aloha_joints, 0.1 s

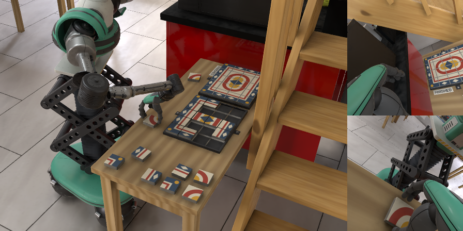R joints 68 66 -77 110 107 -94 -114, 331 -248 30, -1 0 -100, -91 42 1, 62, tips 15 8 124, 24 85 126, 7 86 126, -10 40 66, -22 39 59. L joints 85 61 -33 114 72 -107 39, 478 275 382, 0 0 -100, -100 0 0, 96, tips 15 12 123, 21 -106 124, 4 -106 125, -13 -107 122, -28 -104 102. Torso joints 211. Camera 625 -1619 1081, -12 79 -60, 99 15 1
[1.476, 1.060, -0.576, 1.996, 1.263, -1.864, 0.682, 1.00, 0.015, 0.012, 0.123, 0.021, -0.106, 0.124, 0.004, -0.106, 0.125, -0.013, -0.107, 0.122, -0.028, -0.104, 0.102, 1.181, 1.160, -1.345, 1.914, 1.867, -1.642, -1.991, 0.65, 0.015, 0.008, 0.124, 0.024, 0.085, 0.126, 0.007, 0.086, 0.126, -0.010, 0.040, 0.066, -0.022, 0.039, 0.059, 0.211]

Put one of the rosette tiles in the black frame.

[1.474, 1.061, -0.576, 1.996, 1.263, -1.863, 0.682, 1.00, 0.015, 0.012, 0.123, 0.021, -0.106, 0.124, 0.004, -0.106, 0.125, -0.013, -0.107, 0.122, -0.028, -0.104, 0.102, 1.205, 1.153, -1.395, 1.902, 1.863, -1.614, -2.003, 0.56, 0.015, 0.013, 0.124, 0.024, 0.080, 0.126, 0.006, 0.081, 0.126, -0.010, 0.041, 0.065, -0.021, 0.039, 0.059, 0.211]
